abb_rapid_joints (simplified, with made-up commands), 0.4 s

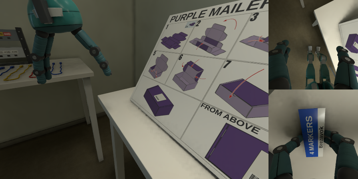R joints 89 70 -79 47 -79 76 -6, 593 -514 17, 0 -1 -100, -100 -3 0, 55, tips 0 -36 146, 12 36 147, -12 36 146. L joints 92 64 -58 119 -94 91 -10, 454 139 124, 10 -7 -99, 7 -99 8, 126, tips 0 75 146, 12 -74 147, -12 -74 147. Torso joints 413. Base. Head 0 24. Camera 192 0 197, 91 0 -41, 0 -100 0
T_ROB_R: MoveAbsJ [89.4,69.6,-79.1,46.6,-79.2,76.4,-5.7], v10, fine, tool0;
T_ROB_R: g_MoveTo 54.8;
T_ROB_R: Set_thumb [0.0,-36.0,145.5];
T_ROB_R: Set_index [11.5,36.0,146.6];
T_ROB_R: Set_middle [-11.5,35.9,146.5];
T_ROB_L: MoveAbsJ [92.3,63.5,-57.7,119.3,-93.9,91.2,-10.2], v10, fine, tool0;
T_ROB_L: g_MoveTo 126.1;
T_ROB_L: Set_thumb [0.0,75.1,145.6];
T_ROB_L: Set_index [11.5,-74.1,146.6];
T_ROB_L: Set_middle [-11.5,-74.1,146.6];
Set_torso [413.3];
Set_base [0.0,0.0,0.0];
Set_head [0.0,24.1];

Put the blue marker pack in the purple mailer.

T_ROB_R: MoveAbsJ [89.3,69.7,-79.0,46.8,-79.2,76.0,-5.6], v10, fine, tool0;
T_ROB_R: g_MoveTo 35.4;
T_ROB_R: Set_thumb [0.0,-21.7,143.1];
T_ROB_R: Set_index [11.5,23.4,144.5];
T_ROB_R: Set_middle [-11.5,23.1,144.3];
T_ROB_L: MoveAbsJ [92.4,63.5,-57.7,119.2,-93.8,91.3,-10.2], v10, fine, tool0;
T_ROB_L: Set_thumb [0.0,75.0,145.6];
Set_base [-0.1,0.0,0.0];
